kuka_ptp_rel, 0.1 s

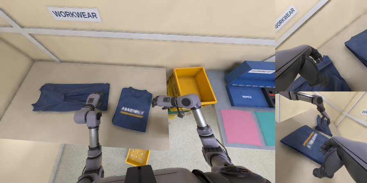R joints -7 29 114 -115 82 129, 336 -173 134, -5 10 -99, 40 91 7, 58, tips 14 10 124, 24 83 126, 5 83 125, -14 83 122, -36 83 110. L joints -12 5 120 12 -54 -9, 456 261 97, 29 -4 -96, -94 17 -29, 54, tips 15 -12 124, 24 -81 125, 5 -81 125, -14 -81 122, -35 -82 110. Torso joints 595. Base. Camera 216 -6 802, 36 -4 -93, -11 -99 0

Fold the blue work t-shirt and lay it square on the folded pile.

R: PTP_REL {A1 0.03, A2 -0.06, A3 -0.01, A4 -0.04, A5 0.03, A6 -0.01}
R: GRIP(57.5)
L: PTP_REL {A1 -2.78, A2 0.44, A3 0.93, A4 -1.24, A5 2.78, A6 2.11}
L: GRIP(52.4)
L: SET_thumb({thumb_x -0.6, thumb_y -1.6, thumb_z 0.0})
